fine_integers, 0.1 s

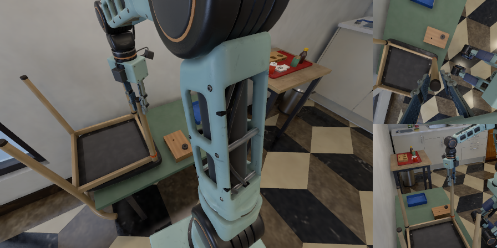R 472 78 422, -1 0 -100, -78 -63 1, 34. Base. Camera -7 102 795, 63 -28 -72, -41 -91 0
47157,7783,42240,28276,-13487,-128,3400,0,0,0

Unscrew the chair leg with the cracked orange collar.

47171,7800,42123,24236,-19891,-3,3401,-8,7,0
